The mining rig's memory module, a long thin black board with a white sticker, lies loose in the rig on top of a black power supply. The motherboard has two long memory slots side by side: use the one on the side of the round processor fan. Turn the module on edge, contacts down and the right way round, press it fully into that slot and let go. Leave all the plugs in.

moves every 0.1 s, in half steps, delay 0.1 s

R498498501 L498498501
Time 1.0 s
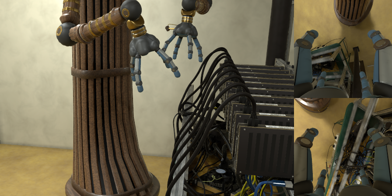C515 R510572618535593512577478440196t500390679i609500679m500609679r391500679e410537676 L549568737489597481472515595195t500610679i610500679m500390679r390500679e590497850

Le488514500
Le467532508
R496500501 L496500501e453542509
Le449544507
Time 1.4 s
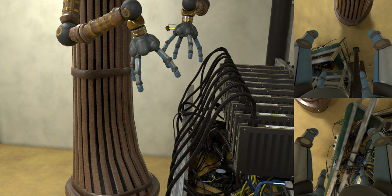C515 R510572618535593512577478440196t500390679i609500679m500609679r391500679e410537676 L549568737488597481472516595195t500610679i610500679m500390679r390500679e583503852

Le448544505
Le449544502
R498498501 Le450542500
Le448540498
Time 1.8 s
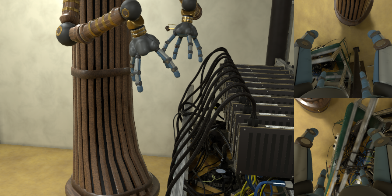C515 R510572618535593512577478440196t500390679i609500679m500609679r391500679e410537676 L549568737488597481472516595195t500610679i610500679m500390679r390500679e572512853

Le447538496
Le448538494
Le448536491
Le448534491
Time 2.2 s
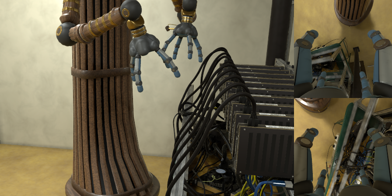C515 R510572618535593512577478440196t500390679i609500679m500609679r391500679e410537676 L549568737488597481472516595195t500610679i610500679m500390679r390500679e560520853

Le449534488
Le450532485
Le450530485
Le451528484
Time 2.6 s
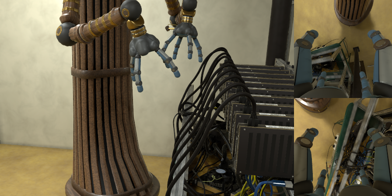C515 R510572618535593512577478440196t500390679i609500679m500609679r391500679e410537676 L549568737488597480472516595195t500610679i610500679m500390679r390500679e548526851

Le453528483
Le454526480
Le454524480
Le455522479
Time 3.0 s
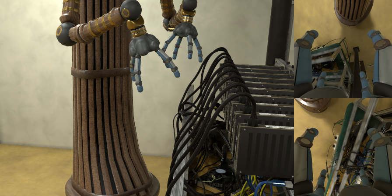C515 R510572618535593512577478440196t500390679i609500679m500609679r391500679e410537676 L549568737488597480472516595195t500610679i610500679m500390679r390500679e540530849

Le457520478
Le459520477
Le459518477
Le461516478
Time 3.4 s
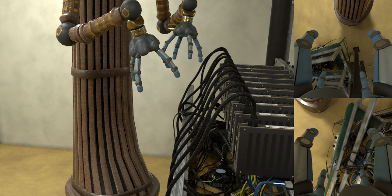C515 R510572618535593512577478440196t500390679i609500679m500609679r391500679e410537676 L549568737488597481472516595195t500610679i610500679m500390679r390500679e528535844

Le463516476
Le465516475
R498498501t500503500i497500500m500497500r503500500 L500498500t500497500i496500500m500504500r504500500e470512476
R494492494501496494500t500509500i491500500m500491500r509500500 L506500491498506497500t500491500i491500500m500509500r509500500e489510479
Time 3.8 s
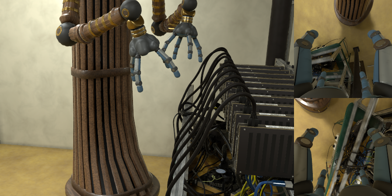C515 R510572618535593512577478440196t500391679i609500679m500609679r391500679e410537676 L549568737489597480472516595195t500610679i610500679m500390679r390500679e521537841

R488484489504492488500t500512500i488500500m500489500r511500500 L511504481496514493500t500488500i488500500m500512500r512500500
R482474480510488482500t500510500i489500500m500489500r511500500 L520506468493520493500t500490500i489500500m500511500r511500500
R478466474512484475500t500507500i489500500m500489500r511500500 L529506457491526489500t500493500i489500500m500511500r511500500
R476464470513480472500t500505500i489500500m500489500r511500500 L532508450488530486500t500495500i489500500m500511500r511500500
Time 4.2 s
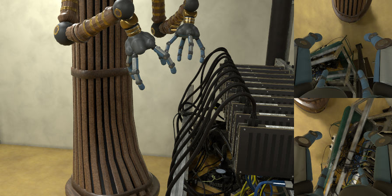C515 R507567615544588519579473445172t500404679i595500679m500596679r404500679e408536674 L553569731490597478485521597172t500596679i595500679m500405679r405500679e521539837

R476464470513480472500t500505500i489500500m500489500r511500500 L529510450488530486500t500495500i489500500m500511500r511500500
R476462470513482472500t500506500i489500500m500489500r511500500 L530508451488528486500t500494500i489500500m500511500r511500500
R476462470511482473500t500507500i489500500m500489500r511500500 L531508453488528486500t500492500i489500500m500511500r511500500
R477462472511482473500t500508500i489500500m500489500r511500500 L531508453488530486500t500491500i489500500m500511500r511500500
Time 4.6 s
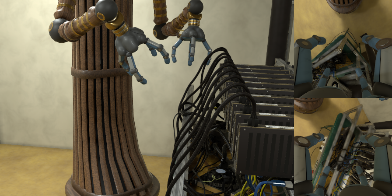C515 R502558607558573537579459455148t500413679i580500679m500580679r420500679e403531665 L561571718494596471513530595148t500587679i580500679m500420679r420500679e525543827

R477464472513482472500t500509500i489500500m500489500r511500500 L531508453488530486500t500491500i488500500m500512500r512500500
R477464472514482474500t500509500i489500500m500489500r511500500 L533508452487530487500t500491500i488500500m500512500r512500500
R477464472512480475500t500509500i488500500m500488500r512500500 L533508452487530487500t500491500i488500500m500512500r512500500
R479464471511480473500t500509500i488500500m500488500r512500500 L533508452488528486500t500491500i488500500m500512500r512500500e507506460
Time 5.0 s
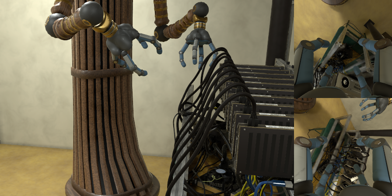C515 R497549601565555552576447462123t500424679i566500679m500566679r434500679e403524656 L568573706495593464539535585121t500575679i565500679m500435679r435500679e526545818

R480464473513482472500t500509500i488500500m500488500r512500500e505456446 L533508452488528486500t500490500i488500500m500512500r512500500
R480464473511482473500t500511500i487500500m500487500r513500500e502448441 L534508454488530486500t500488500i488500500m500512500r512500500
R479466475511484476500t500512500i487500500m500487500r513500500e505446442 L533508455487530487500t500488500i487500500m500513500r513500500
R485474481510488482500t500512500i487500500m500487500r513500500e508454454 L531508453487528487500t500488500i487500500m500513500r513500500
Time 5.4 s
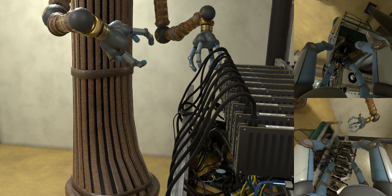C515 R492541594566536566569436466094t500438679i551500679m500551679r449500679e403514644 L576575694495590457561537570092t500561679i551500679m500449679r449500679e526546808

R491482489504492488500t500513500i487500500m500487500r513500500e510468467 L531510453488528486500t500487500i487500500m500513500r513500500
R496490498501496494500t500513499i487500499m500487499r513500499e507482481 L530512454490526488500t500487500i487500500m500513500r513500500
Rt500513499i486500499m500486499r514500499 L525516457491522489500t500487500i487500500m500513500r513500500
Rt500513500i487500500m500487500r513500500 L515528464493514493500t500487499i487500499m500513499r513500499
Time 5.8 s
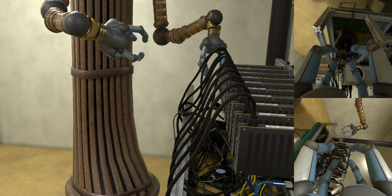C515 R491539592565531569566432467066t500452679i537500679m500537679r463500679e404510640 L581578684493588452575536555064t500547679i537500679m500463679r463500679e524547797

Rt500512500i489500500m500489500r511500500 L506540470497506495500t500487499i493500499m500507499r507500499
Rt500512500i495500500m500495500r505500500 L500548474t500488500i494500500m500506500r506500500
Rt500512500i497500500m500496500r504500500 L497550473i499500500m500501500r501500500
Rt500504498i491500496m500491496r509500496 L497552473t500491496i482500492m500518492r518500492
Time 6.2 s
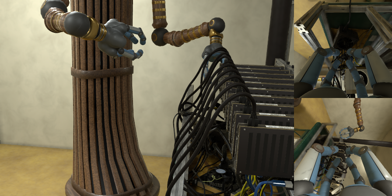C515 R491539593566531569566433467036t500470679i526500679m500526679r474500679e404510640 L582589676493587451579535550036t500529679i527500679m500473679r473500679e521547789

Rt500516491i472500484m500472484r528500484 L497552473t500498500i499500500m500501500r501500500
Rt500503500i501500500m500501500r499500500 L495550474t500493497i491500496m500509496r509500496
Rt500510496i490500494m500489494r511500494 L494550473t500482490i479500486m500521486r521500486
Rt500519489i475501481m500475481r525501481 L494550473t500501501i502500501m500498501r498500501
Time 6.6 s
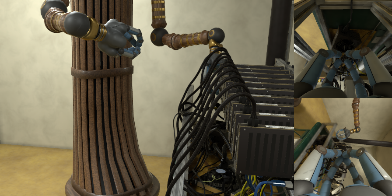C515 R491539592565531569566433467015t500480675i514500674m500514674r486500674e404510640 L581601669493587451579535550011t500518674i512500672m500488672r488500672e519547784

Rt500495503i508500504m500508504r492500504 L495550474i513500507m500487507r487500507
Rt500490507i515502508m500515508r484502508 L496548476
Rm500514507 L496544476t500503502
L498534482
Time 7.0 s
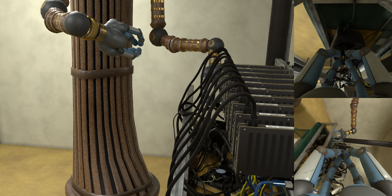C515 R491539593566531569566433467024t500477678i520500677m500520677r480500677e404510640 L581611663493587451579535550030t500525678i524500679m500476679r476500679e518546779

L498522489m500499500r499500500
L499510498
hold
hold
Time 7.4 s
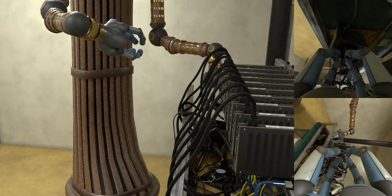C515 R491539593565531569566433467029t500475679i524500678m500524679r476500679e404510640 L580616661493587451579535550031t500526679i525500679m500475679r475500679e517546775

hold
hold
hold
R500496507 L499498503
L499496506
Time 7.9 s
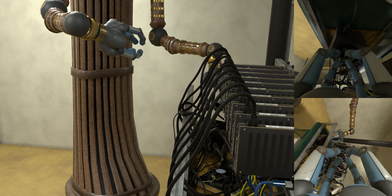C515 R491539593565531569566433467029t500475679i524500678m500524679r476500679e404510641 L580616661493587451579535551032t500526679i525500679m500475679r475500679e517546775

R500496507
hold
L501500502
hold
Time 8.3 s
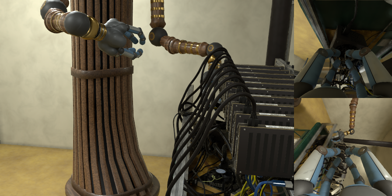C515 R491539593566531569566433467029t500475679i524500678m500524679r476500679e403510641 L580615661493587451579535550032t500526679i525500679m500475679r475500679e517546776

L501500502
L503504498
L506510494
L508514490
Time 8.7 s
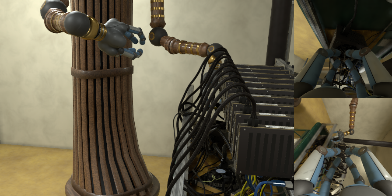C515 R491539593565531569566433467029t500475679i524500678m500524679r476500679e403510641 L581617660493587451579535550032t500526679i525500679m500475679r475500679e517545773

L508518487
L505520485
L501522487
L498522489
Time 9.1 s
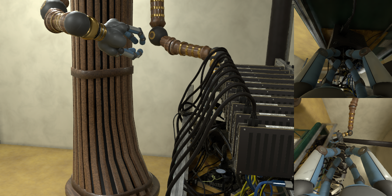C515 R491539593565531569566433467029t500475679i524500678m500524679r476500679e403510641 L582622656493587451579535550032t500526679i525500679m500475679r475500679e517544767

R501496504 L497518492
L499512496
L499506498
hold
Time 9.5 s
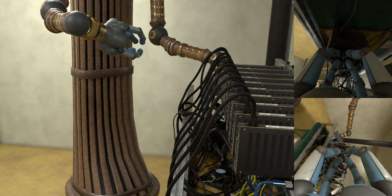C515 R491538593566531569566433467029t500475679i524500678m500524679r476500679e403510641 L582625654493587451579535550032t500526679i525500679m500475679r475500679e517543765

hold
Li499500500m500501500r501500500
Lt500495500i495500500m500505500r505500500
hold
Lt500495500i494500500m500505500r505500500
Lt500495500i494500500m500506500r505500500
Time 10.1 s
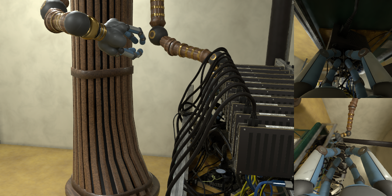C515 R491538593565531569566433467029t500475679i524500678m500524679r476500679e403510641 L582625654493587451579535550023t500521679i521500679m500479679r479500679e517543765

Lt500495500i494500500m500505500r505500500
Lt500495500i494500500m500506500r506500500
Lt500495500i494500500m500506500r506500500
Lt500495500i493500499m500506499r506500499
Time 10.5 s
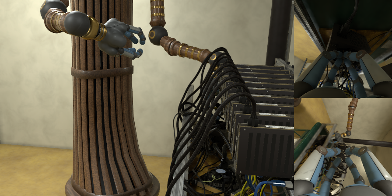C515 R491539593565531569566433467029t500475679i524500678m500524679r476500679e403510641 L582625654493587451579535550013t500516679i515500680m500484679r484500679e517543765

Lt500498499i496500498m500503498r503500498
L499500503t500493495i488500492m500511493r511500493
Lt500488492i481501487m500519488r518499488
Lt500485491i477501485m499522486r522499486
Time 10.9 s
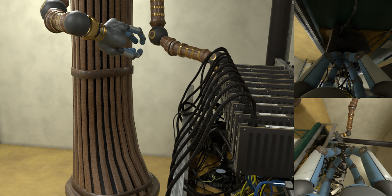C515 R491539593565531569566433467029t500475679i524500678m500524679r476500679e403510641 L582625654493587451579535551006t500513678i512499679m500487679r487501678e517543765

hold
Lt500487492r520498488
Li478502486
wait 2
L501494504
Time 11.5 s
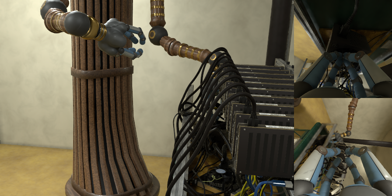C515 R491538593565531569566433467029t500475679i524500678m500524679r476500679e403510641 L582625654493587451579535551005t500512678i512499679m500488678r488501678e517543765

L500488507
L498478511
L494468513
L493460519
